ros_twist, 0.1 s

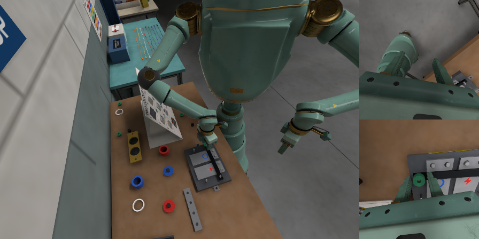R 335 -112 51, 0 0 -100, 78 62 0, 37. L 337 225 142, -1 0 -100, 84 -54 0, 66. Base. Camera 802 -66 806, -61 -23 -76, -24 97 -10

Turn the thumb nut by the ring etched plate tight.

right_twist: {linear: {x: -0.003, y: -0.005, z: -0.003}, angular: {x: 0.00, y: 0.01, z: -0.04}}
right_gripper: {position: 0.000}
left_twist: {linear: {x: 0.000, y: 0.000, z: 0.000}, angular: {x: 0.00, y: 0.00, z: 0.00}}
left_gripper: {position: 0.066}
cmd_vel: {linear: {x: 0.000, y: 0.000}, angular: {z: 0.00}}
